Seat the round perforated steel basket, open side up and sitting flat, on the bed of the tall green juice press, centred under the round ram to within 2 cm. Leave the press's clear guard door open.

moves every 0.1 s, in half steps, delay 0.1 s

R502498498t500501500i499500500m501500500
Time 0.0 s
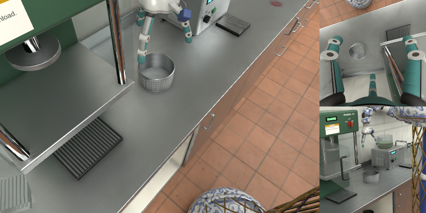C554 R505595372500600500400500492142t500418647i571541647m429541647e569532381

R503502504498498502500t500512500i490494500m510494500
R506508513495496505500
R508516533487492508500t500511499i491495499m509495499
R509526553480486514500t500507499i491495499m509495499
R507536576475482518500t500506500i490495500m510495500
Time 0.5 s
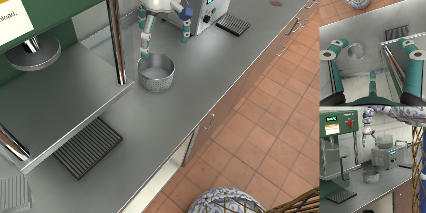C554 R506596374498600497401498490124t500430647i561535647m439535647e571535384

R505546590469478521500t500505500i490494500m510494500
R499552604467478524500t500505500i489494500m511494500
R494556607466476526500t500507500i490494500m510494500
R488558608466476528500t500508500i490494500m510494500
R486560608468478530500t500509500i496497500m504497500e529582611
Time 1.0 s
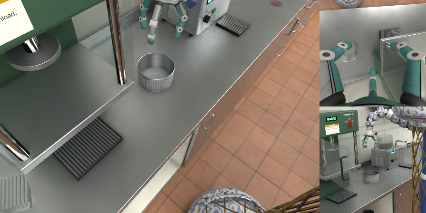C554 R505606393485595474405479477093t500440647i545526647m455526647e579550404

R487564606471478531500t500509500i496497500m504497500
R491568603473480535500t500509500
R498572596478482538500t500499500i499500500m501499500
R503576591485484541500t500507500i486492498m514492498
R510576582493488542500t500504500i495497500m505497500
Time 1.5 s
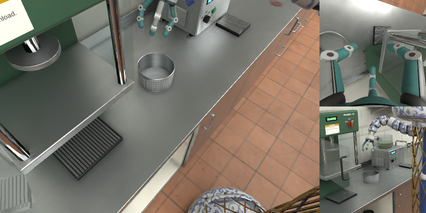C554 R503619413470583453417453470079t500450647i540523647m460523647e584568424

R515572566498490539500t500515498i484491497m516491497
R519572556504494536500t500501500i506504501m494504501
R522568545508496533500
R523564539513498530500
R523564531515500528500
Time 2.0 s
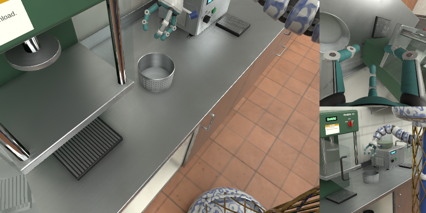C554 R505632426453573450434434465069t500456646i536521647m464521647e593592429

R525558526518502525500i502501500
R528560520520502523500
R531558517524502522500
R533560515528504522500
R540568511530506519500
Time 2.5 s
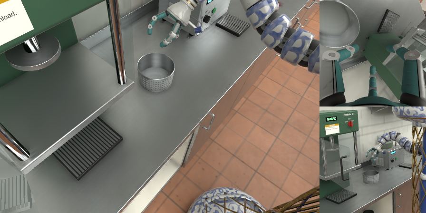C554 R509643431441570459444429457074t500455647i539523647m461522647e599613420

R544568509536506518500e549620441
R549570502540506520500e563624439
R553572499546506519500e574624433
R556574493550506518500
R555570489549506516500
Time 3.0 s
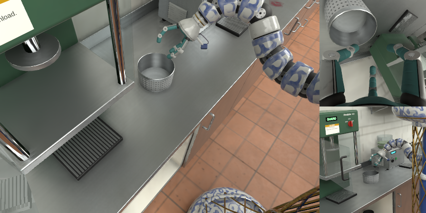C554 R519658434430569481452435442074t500455647i539523647m461522647e608635406

R555566491549506514500
R553566491547508514500
R551560491545508513500
R543552491540506511500
R535540490532504507500
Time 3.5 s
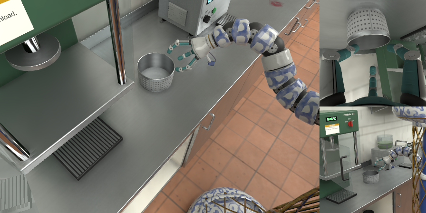C554 R529671434423564506454452425074t500455647i539523647m461522647e623655389

R523528494523504506500
R513518494
hold
hold
hold
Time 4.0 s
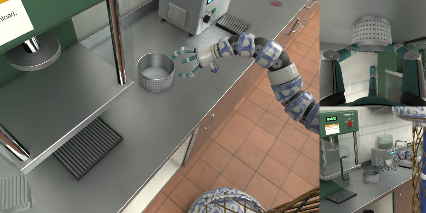C554 R533675433421560515454460421074t500455647i539523647m461522647e632662381

hold
hold
hold
hold
R499498496
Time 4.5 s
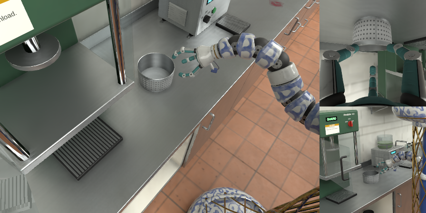C554 R533675433421560515454460421074t500455647i539523647m461522647e632662381

hold
hold
hold
R496510499t500508500i493496500m507496500
R492524499t500512500i490494500m511494500
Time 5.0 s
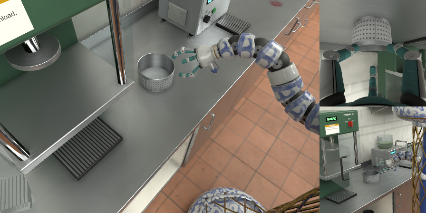C554 R533675433421560515454460421074t500455647i539523647m461522647e632662381

R484548501t500512500i490494500m511494500
R478566502t500504499i494496499m506497499
R476572502t500514496i482490494m517490494
R476568502t500505499i494496498m506496498
R480554503t500512497i487492495m514492495
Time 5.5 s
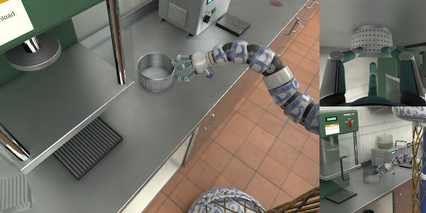C554 R530686433421560515455460420038t500472645i523513644m478513644e632665381

R486544500t500494502i507504503m493504503
R492526499t500494502
Rm490506503
Rm495503501
hold
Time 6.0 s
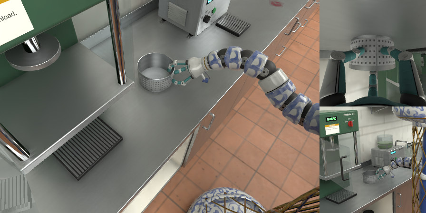C554 R528693434421560515454460421045t500469646i526515646m474515646e631668381

hold
Rm509495500
Rm510494500
R498500498m513492497
Rm514492495
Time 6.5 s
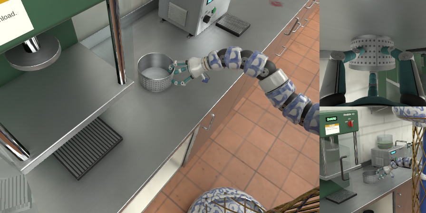C554 R528693434421560515454460421042t500468647i527516647m480512647e631668381

Rm514492494
Rm513493494
Rm513493493
Rm513492492
Rm513492491
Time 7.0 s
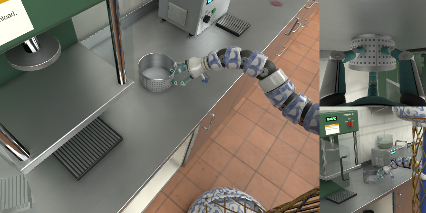C554 R527693434421560515454460421032t500468647i527516647m492505642e631668381

Rm514492490
Ri498500500
hold
Rt500502500
hold
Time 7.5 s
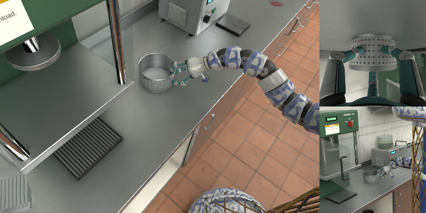C554 R527693434422560515454460421033t500467647i529515647m494503641e630667381

R501500496
R501488496
R503472491
R508448485500496500500
R512430476500494502500
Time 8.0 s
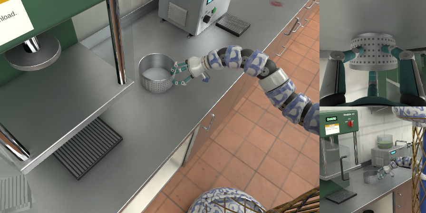C554 R528691434422561515454460421033t500467647i531514647m494503641e630667381

R515432471500492502500
R513446471500492502500
R509464480
R504478487
hold
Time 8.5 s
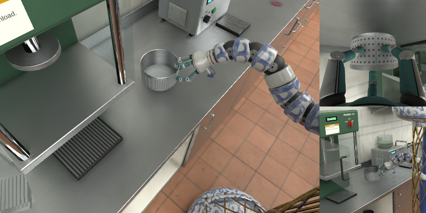C554 R530680429422561512457460419033t500467647i531514647m495503641e631664380

hold
hold
R504496487501498504500
R509494472501496504500
R518492448501492504500
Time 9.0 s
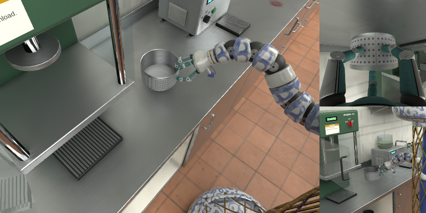C554 R531680428421561511458460418033t500467647i531514647m495503641e631664380

R524490427500490502500
R530488402500486502500
R535486383500484502500e530512426
R536486366500482502500e533512417
R533484359500482502500
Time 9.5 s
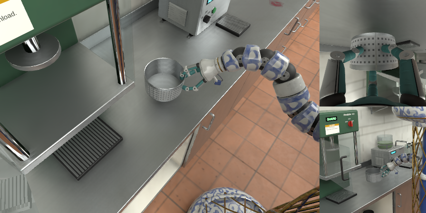C554 R536678412421560505464460415033t500466647i531513647m495503641e636666371

R530486353500482502500
R521490350500482502500
R511490350500482502500
R499492348498482500500
R479486351498484502500
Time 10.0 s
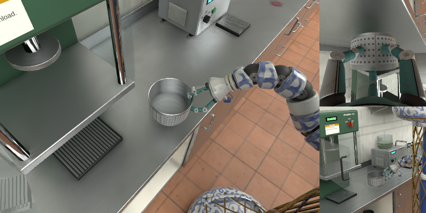C554 R541676383421561497474461412033t500466647i532513647m495503641e643667355

R463480354498484502500e483496438
R448474361498488502500
R437466369
R428456376498494502500
R424444383
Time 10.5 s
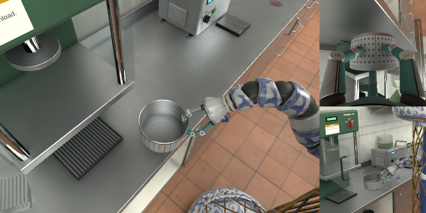C554 R532671356421561490481461410033t500466647i532513647m495503641e639666343

R423432389
R423420393
R428412400
R431402406498502502500e406444447
R435394414498504502500
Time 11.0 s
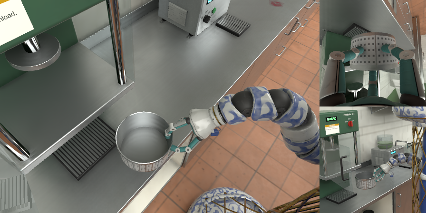C554 R517657335421561489482460410033t500466647i532513647m495503641e623659336

R438388421
R438378431499504504500
R437378442498506502500
R430372457499510504500
R424378472499514504500
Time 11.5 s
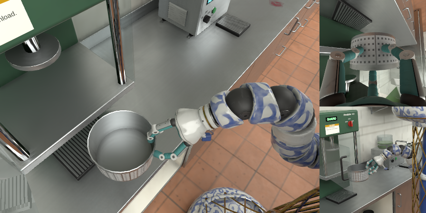C554 R505637321421560491480460411033t500466647i532513647m495503641e603645327

R410388497499518504500
R400404523499522504500
R391432549498526502500e404426494
R386458568498530502500
R386480584498534502500
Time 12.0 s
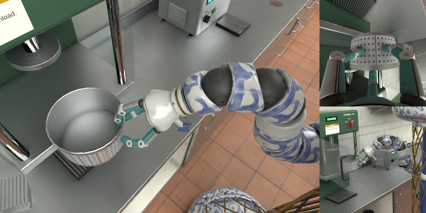C554 R484616323420560502467459415033t500466647i532513647m496503641e582627323

R388492594499534504500
R393506599499534504500
R395510601499534504500
R405522597499532504500
R414532590499530504500
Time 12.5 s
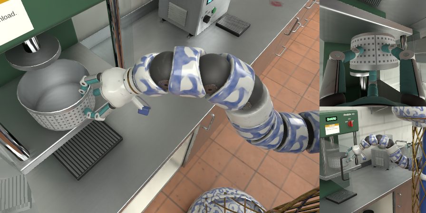C554 R462616341423560519449458425033t500466647i532513647m496503641e567619326

R433536572501522504500
R452542553500516502500
R473542533500510502500
R487532518
hold
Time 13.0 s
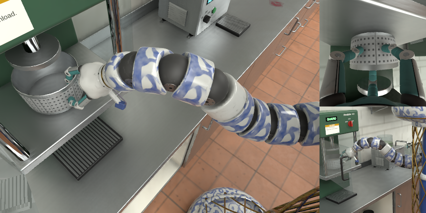C554 R450624353426560529440457433033t500466647i532514647m496503641e559616330

R503512504
hold
hold
hold
R504500499502500500500t500501500i497501500m506497496
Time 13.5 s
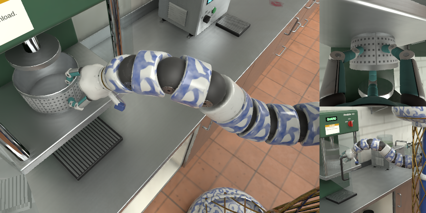C554 R449626354425560529439457433033t500467647i532514647m496503641e559618330

Rt500499500i500499500m500499500
R506498497t500497500i502501500m498501500
Rt500495500i504502500m497502500
R508496497t500490500i509506500m484509502
R510492496t500480500i517512500m460523503
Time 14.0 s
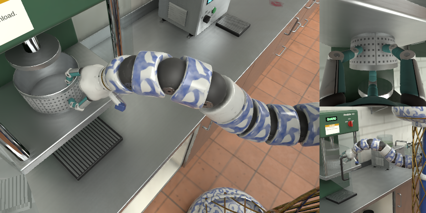C554 R450626354426560529439458433039t500463647i534515647m493505642e559618330

R513488496t500475499i521515499m456525503
R519482493t500484499i514511499m468519502
R533470488i506505499m485509500
R546456482m495503500
R563440475
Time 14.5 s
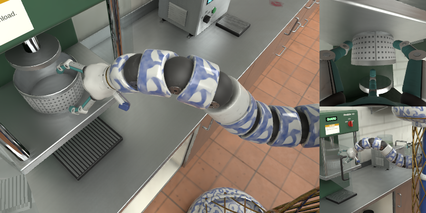C554 R453623353426560529439458433103t500440646i553529647m450529646e560618329

R576430469
R585424465i499501500
R587420465
R580426468
R568436472
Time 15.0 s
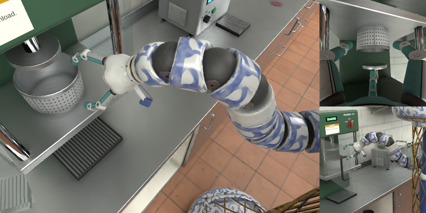C554 R468609347425559529440457433104t500440646i552530647m449530646e566615325

R549450480
R534468486
R519480493
hold
hold
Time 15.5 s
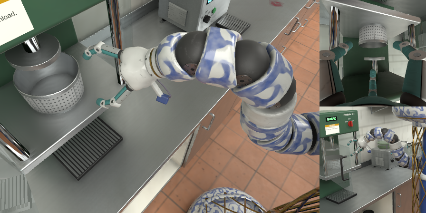C554 R477601343425560529439458433104t500440646i552530647m449530646e568612322

hold
hold
hold
hold
hold
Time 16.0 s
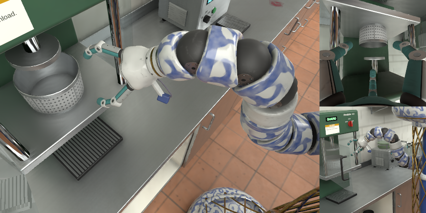C554 R477601343426560530439458433104t500440646i552530647m449530646e568611322

hold
R504500501
hold
hold
hold
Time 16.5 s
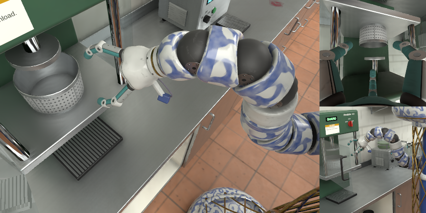C554 R477601343426560530439458433104t500440646i552530647m449530646e568611322

hold
hold
hold
hold
hold
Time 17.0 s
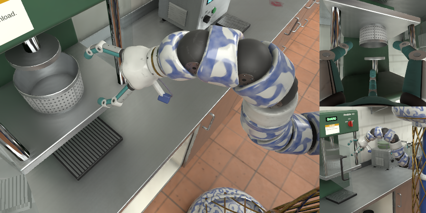C554 R477601344426560530439458433104t500440646i552530647m449530646e568611322

hold
hold
hold
hold
hold
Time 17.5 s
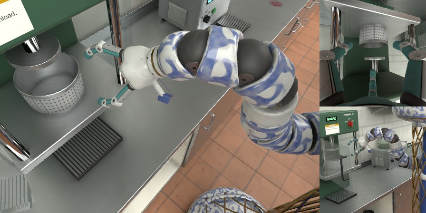C554 R477601344426560530439458433104t500440646i552530647m449530646e568611322

hold
hold
hold
hold
hold
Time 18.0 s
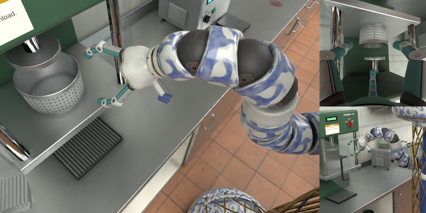C554 R477601344426560530439458433104t500440646i552530647m449530646e568611322

done
